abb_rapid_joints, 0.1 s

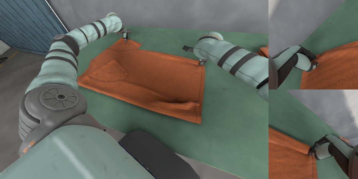R joints 95 12 -78 52 73 -88 109, 656 47 12, 0 0 -100, 96 -26 0, 0, tips 12 45 99, 17 34 99, 7 49 105. L joints 58 75 -50 64 79 -58 56, 627 555 12, 0 0 -100, -88 -48 0, 1, tips 14 -35 102, 18 -48 104, 4 -49 104. Torso joints 169. Base. Head 38 50. Camera 165 49 466, 32 40 -86, 60 -79 -14
T_ROB_R: MoveAbsJ [94.7,11.7,-77.7,52.5,72.8,-88.1,109.5], vmax, fine, tool0;
T_ROB_R: g_MoveTo 0.0;
T_ROB_R: Set_thumb [12.4,44.9,98.7];
T_ROB_R: Set_index [17.0,34.2,99.4];
T_ROB_R: Set_middle [6.6,49.3,105.0];
T_ROB_L: MoveAbsJ [57.9,75.0,-50.0,64.3,78.7,-57.6,55.8], vmax, fine, tool0;
T_ROB_L: g_MoveTo 0.9;
T_ROB_L: Set_thumb [13.6,-35.1,102.5];
T_ROB_L: Set_index [17.7,-48.0,104.3];
T_ROB_L: Set_middle [3.6,-49.2,104.0];
Set_torso [168.7];
Set_base [0.0,0.0,0.0];
Set_head [38.0,50.0];

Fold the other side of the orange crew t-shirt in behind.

T_ROB_R: MoveAbsJ [94.8,11.7,-77.6,52.4,72.8,-87.8,108.8], vmax, fine, tool0;
T_ROB_R: g_MoveTo 0.5;
T_ROB_R: Set_thumb [17.5,66.9,82.7];
T_ROB_R: Set_index [15.8,24.6,92.8];
T_ROB_R: Set_middle [4.4,34.5,97.6];
T_ROB_L: MoveAbsJ [57.8,75.0,-50.1,64.4,78.9,-57.8,55.9], vmax, fine, tool0;
T_ROB_L: g_MoveTo 0.0;
T_ROB_L: Set_thumb [14.6,-45.1,98.3];
T_ROB_L: Set_index [16.8,-41.0,102.0];
T_ROB_L: Set_middle [3.7,-46.7,102.9];
Set_base [0.2,0.0,0.0];
